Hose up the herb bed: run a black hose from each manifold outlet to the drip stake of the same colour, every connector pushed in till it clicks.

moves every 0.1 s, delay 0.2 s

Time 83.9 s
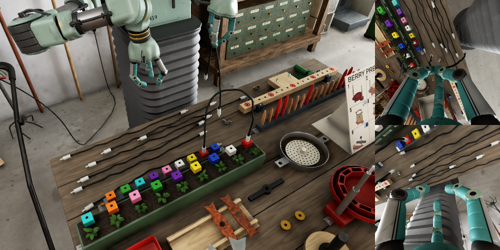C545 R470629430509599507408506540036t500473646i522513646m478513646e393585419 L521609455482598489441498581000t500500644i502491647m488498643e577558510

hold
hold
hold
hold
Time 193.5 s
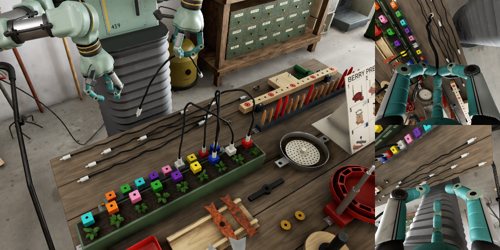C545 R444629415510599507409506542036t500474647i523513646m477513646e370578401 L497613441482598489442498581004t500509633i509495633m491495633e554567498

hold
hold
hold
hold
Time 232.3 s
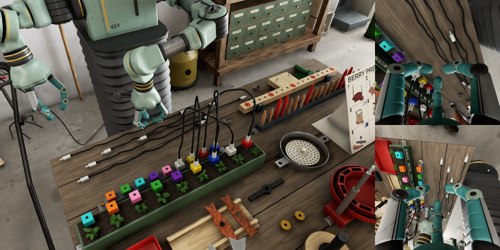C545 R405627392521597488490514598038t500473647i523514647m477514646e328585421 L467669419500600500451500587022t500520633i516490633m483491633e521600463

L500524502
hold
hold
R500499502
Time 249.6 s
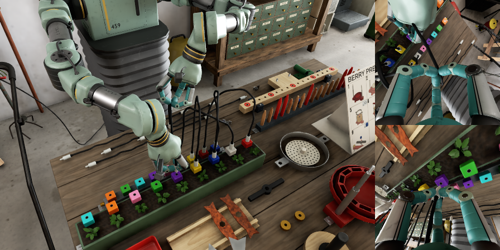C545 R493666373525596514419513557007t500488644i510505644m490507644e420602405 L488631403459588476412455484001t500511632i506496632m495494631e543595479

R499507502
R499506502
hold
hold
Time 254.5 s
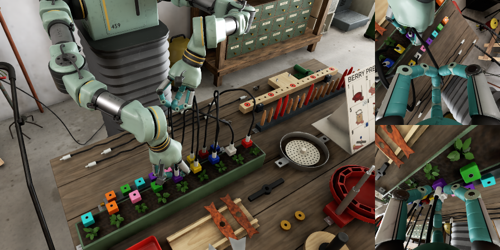C545 R493670372524596514419512557030t500477646i521511646m480512646e421604406 L488634403459588476412455484001t500511632i506496632m495494631e543597479

R494482500t500497500i502501500m497501500
R488474498500501500500m498501500
R478467494
R468464489501502501500i501501500
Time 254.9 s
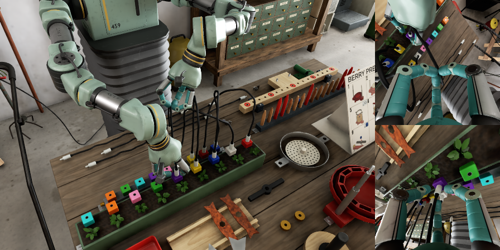C545 R492667372524596514419512557035t500474646i522512646m478513646e419602405 L488634403459588476412455484001t500511632i506496632m495494631e543597479

R458464487502502501500 L499499501500499500500
R451464486504503502500 L498499500501497501500
R446467493504504503500 L498498500503493502500
R442471502505505503500 L496498499506487504500
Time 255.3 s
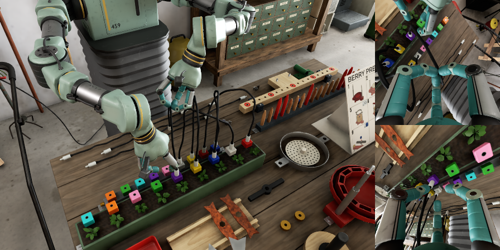C545 R481656368524596515420511559037t500474646i523513646m477513646e409595401 L488634403459588476412455483001t500511632i506496632m495494631e543597479

R440477515505505503500 L495497499508482505500
R439482527505504503500 L494497499509479505500
R440485535504504503500 L494497498510478506500
R441487540504503503500 L494497498510478506500
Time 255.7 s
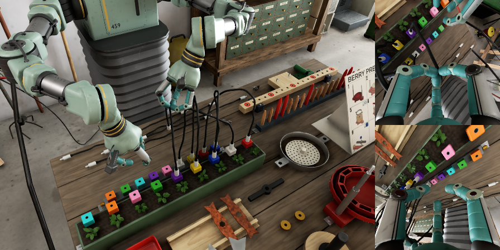C545 R462648370521596518423505563037t500474646i523513646m477513646e390591399 L487634402459588476419453466001t500511632i506496632m495494631e542598478

R443490543504504503500 L494498498510478506500
R447494546504504503500 L494498498510478506500
R454501550505504503500 L495498498510478506500
R463509556505505503500 L495497498510478506500e492506494
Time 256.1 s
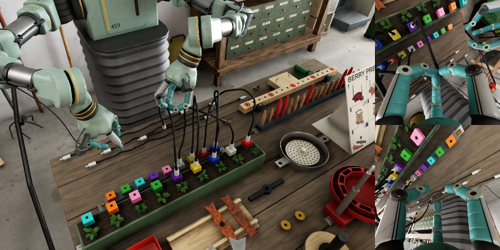C545 R444645382520596521426501567037t500474646i523513646m477513646e368589401 L485634401460588476432453443001t500511632i506496632m495494631e541598476

R470517560506505504500 L495497498510478506500
R474521563506506504500 L494497498510478506500
R477520560506506504500 L494497498510478506500
R480517553505505503500 L495497498509478506500
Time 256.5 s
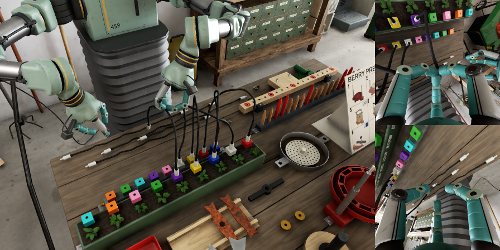C545 R433649400517595525429494571037t500474646i523513646m477513646e355593404 L483633400460588476451457424001t500511632i506496632m495494631e539600475

R486513540504504502500 L495498499508480505500
R492507525 L496498499507483505500
R497503513502501501500 L497498500505488503500
R499500505
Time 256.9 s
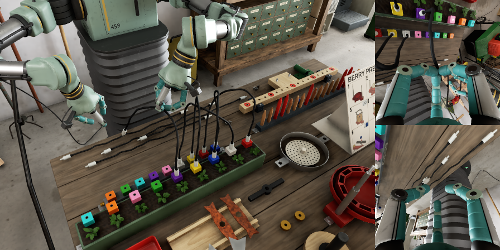C545 R428655414516595528433489574037t500474646i523513646m477513646e348597407 L481633399460588475472463412001t500511632i506496632m495494631e537600473

hold
hold
hold
hold
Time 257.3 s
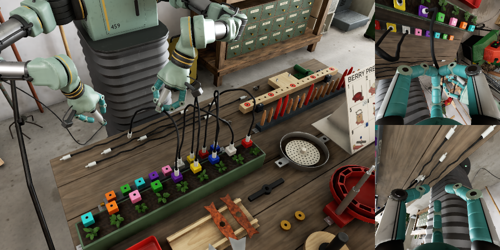C545 R427655415516594529433488574037t500474646i523513646m477513646e348597407 L481633399460588475478465409001t500511632i506496632m495494631e536600473

hold
R501499501
R502499500 L501498502
hold
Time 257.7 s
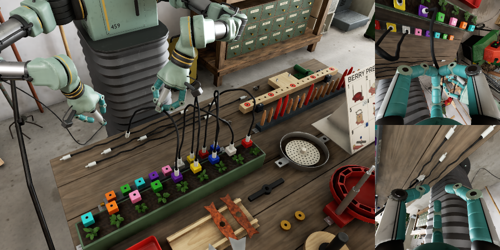C545 R427655415516594529433488574037t500474646i523513646m477513646e348597407 L481633399460588475478465409001t500511632i506496632m495494631e536600473

hold
hold
hold
hold
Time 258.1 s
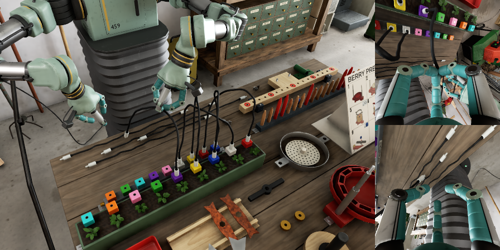C545 R428655414516594529433488574037t500474646i523513646m477513646e348597407 L481632399460588475478465409001t500511632i506496632m495494631e537600473

hold
hold
R503499503498503500500
R507500504497508501500
R512502506494514502500
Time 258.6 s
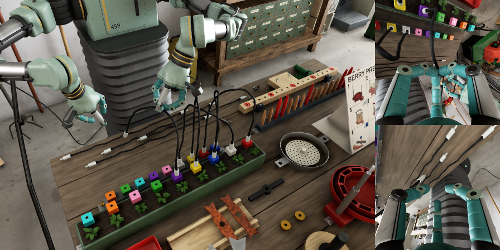C545 R428655414516594529434488574037t500474646i523513646m477513646e349597407 L481632399460588475478465409001t500511632i506496632m495494631e537600473

R516504507493519503500
R519505508491522504500
R520505508491523504500
R520505508490524504500
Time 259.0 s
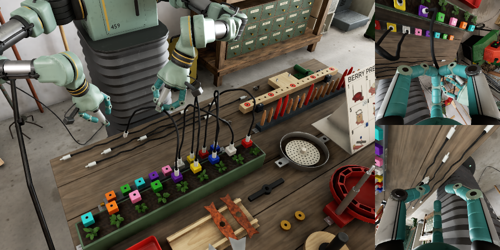C545 R431656415517596522445491583037t500474646i523513646m477513646e350598407 L481632399460588475478465409001t500511632i506496632m495494631e537600473

R520505508490524504500
R520506509490524504500 L500499502
R521506508491524504500
R520510507491522503500
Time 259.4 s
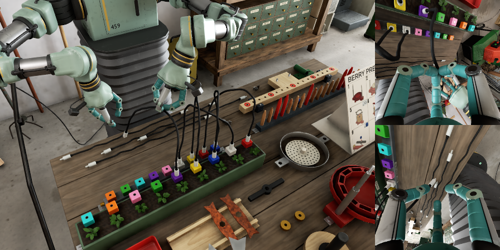C545 R438659417516599505471500596037t500474646i523513646m477513646e359600403 L481632399460588475478465409001t500511632i506496632m495494631e537600473

R519513505493519502500
R515517503495513502500
R511517501
R507512500
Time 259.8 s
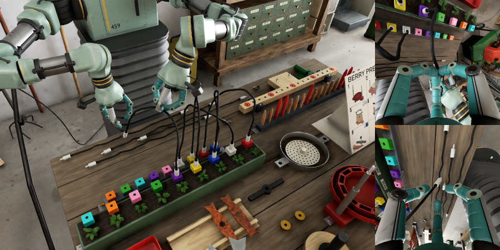C545 R444663418513599494492507599037t500474646i523513646m477513646e369602401 L481633399460588475478465409001t500511632i506496632m495494631e537600473

R503507501
hold
hold
hold
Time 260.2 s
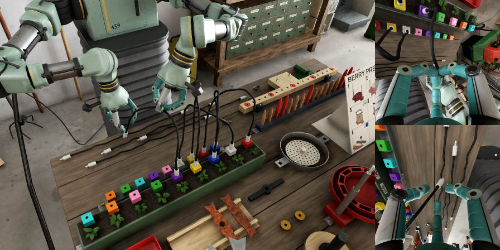C545 R445666418512599493495508600037t500474646i523513646m477513646e372604401 L481633399460588475478465409001t500511632i506496632m495494631e537600473

hold
R500504501
R500510501499500500500
R501519500499500501500
R501524500
R502523500
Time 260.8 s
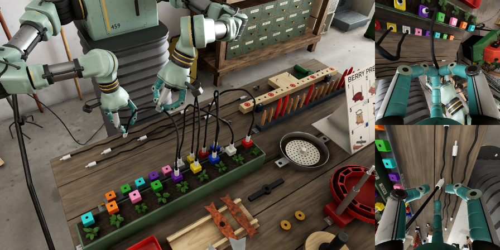C545 R445667418512599493495508600037t500474646i523513646m477513646e371605401 L481633399460588475478465409001t500511632i506496632m495494631e537600473

R501517500
R501510501
hold
hold
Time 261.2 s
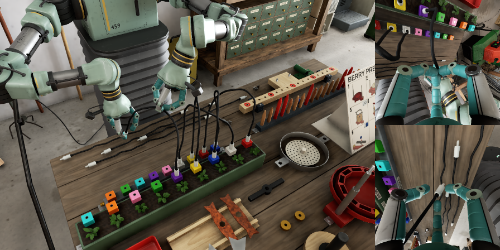C545 R446675417512599492494508599037t500474646i523513646m477513646e372610401 L481633399460588475478465409001t500511632i506496632m495494631e537600473

Rt500503500i497498500m503498500
Rt500511500i490494500m510494500
Rt500511500
Rt500507498i491495496m509495496
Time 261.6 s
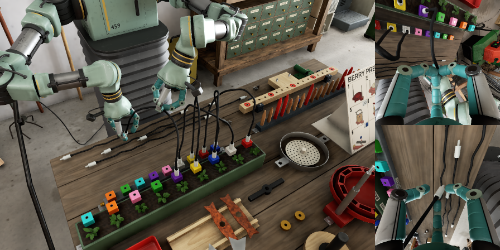C545 R446676418512599492494509599033t500475646i522512646m479512646e372610401 L481632399460588475478465409001t500511632i506496632m495494631e537600473

Rt500502500i498499500m502499500
Rt500506497i491495496m509495496
Rt500517491i479488487m521488487
Rt500526483i469482474m531482473
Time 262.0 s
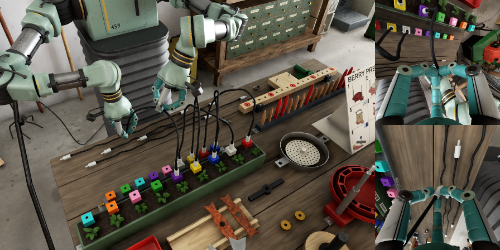C545 R446676418512599492494509599014t500484646i513508645m487507645e372610401 L481633399460588475478465409001t500511632i506496632m495494631e537600473

Rt500526483i470483474m530482473
Ri470483473m530482473
hold
hold
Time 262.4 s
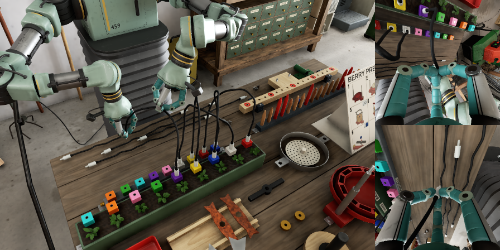C545 R446676418512599492494509599007t500488644i510506644m491506644e372610401 L481633399460588475478465409001t500511632i506496632m495494631e537600473

Lt500495496i495504495m503505495
Lt500504499i504498499m494500499
Lt500514502i515492501m484494501
Lt500517501i518490502m481492502
Li515492502m485492502
Lt500506500m492496501
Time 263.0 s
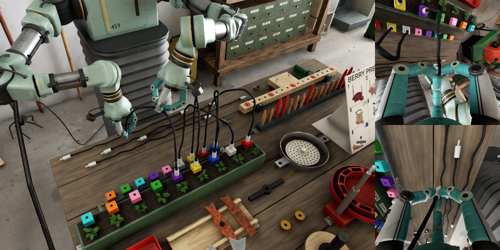C545 R446676418512599492494509599007t500488644i510506644m491506644e372610401 L481633399460588475478465409018t500520633i514492631m486491631e537600473

Lt500502500i503498500
hold
hold
Rm529481474
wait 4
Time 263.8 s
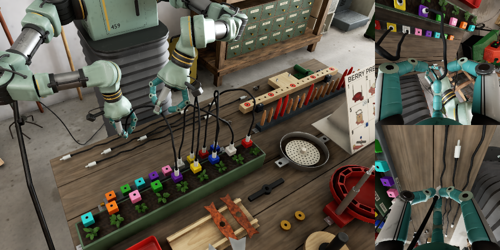C545 R446676418512599492494509599007t500488644i510506644m491506644e372610401 L481633399460588475478465409041t500529633i525486633m475486633e537600473

R501498499500501500500 L501497502
R504497496499503499500 L503493503
R508494489498506498500 L506486505
R514491482497510496500 L510478507
R519488475496514494500 L516473511
R522487470496516493500 L524472516
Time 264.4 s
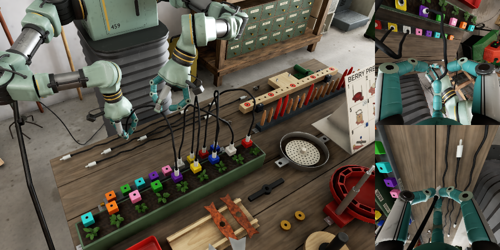C545 R447675415512599491498509600007t500488644i510506644m491506644e373610401 L482631399460588475478465409041t500529633i525486633m475486633e537600473

R524486468495517492500i469482473m528480474 L535476523
R524486468495517492500 L547481530
R524487468495516493500e508501498 L554486535e534497535
R525488468496515493500e515499498 L556488537500502500500
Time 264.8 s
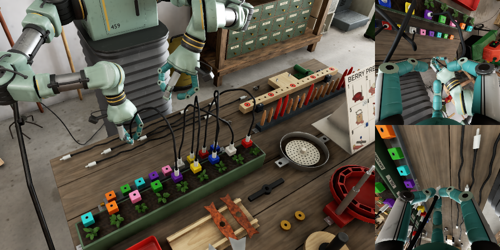C545 R454672406518597484515513598007t500487644i510506644m490506644e374610401 L490623404460588475478465409041t500529633i525486633m475486633e542594477

R527492466496512495500e519500498 L548491535500507499500
R530497464497509496500 L535494531499513497500
R531503464 L521496527499518494500
R530508465 L511498525498521493500
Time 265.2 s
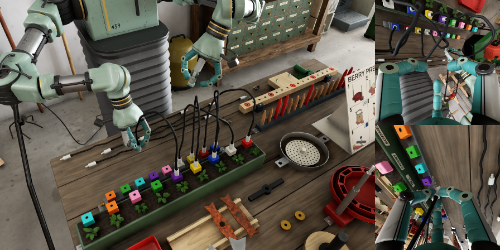C545 R463669394521595477532516593007t500487644i510506644m490506644e380610400 L508619416460589477473464411041t500529633i525486633m475486633e554593491

R525513471 L507499523498523492500
R517518480 L506498523498524492500
R509520490 L505498524498525492500
R504518497 L505498524498525492500
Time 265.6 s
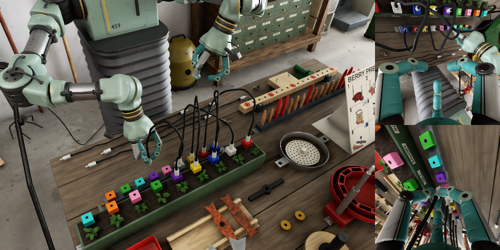C545 R472672384522595476534516593007t500487644i510506644m490506644e388612401 L511619423462591484450465421041t500529633i525486633m475486633e557589495

R501513499 L505498524498524492500
R500508501 L505499523498524493500
L505498523498524493500
R499501501 L505499523498524493500
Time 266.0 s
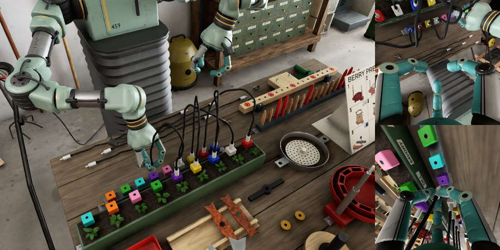C545 R473678382522594476534516593007t500487644i510506644m490506644e390616402 L513619430467594491428469438041t500529633i525486633m475486633e558585498

L505498523497524492500
L505499523498524492500
L505498523498525492500
L505499523498525492500
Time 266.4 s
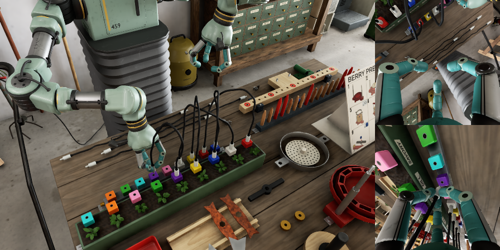C545 R473678382522594475534516593007t500487644i510506644m490506644e390616402 L515619437472596496414473456041t500529633i525486633m475486633e559582500

L505498524498524492500
L504499524497524492500
L505498524497524492500
L505499524498524493500
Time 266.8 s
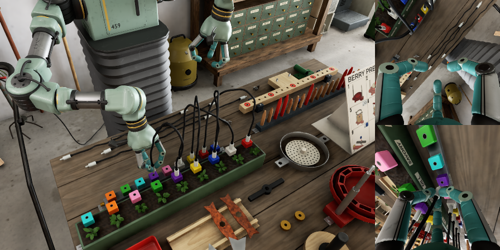C545 R473678382522594475534516593007t500487644i510506644m490506644e390616402 L517619444480598500404480481041t500529633i525486633m475486633e561578504

L505498524498524493500
L504499523498524493500
L504499523498524492500
L504499523498525492500
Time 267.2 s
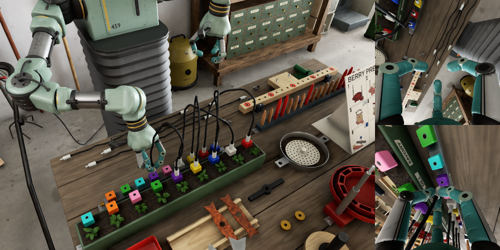C545 R473678382522594475534516593007t500487644i510506644m490506644e390616402 L519619452489599501401489511041t500529633i525486633m475486633e562573510

L504498522498522493500
Ri470482472m528479474 L504498519498519494500
L502498513499513496500
L501499508
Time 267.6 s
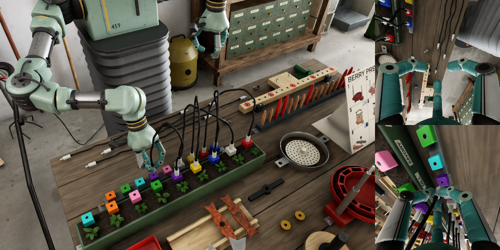C545 R473678382522594475534516593007t500487644i510506644m490505644e390616402 L521619458497600501406497535041t500529633i525486633m475486633e563570514

L500499504500503499500
hold
hold
hold
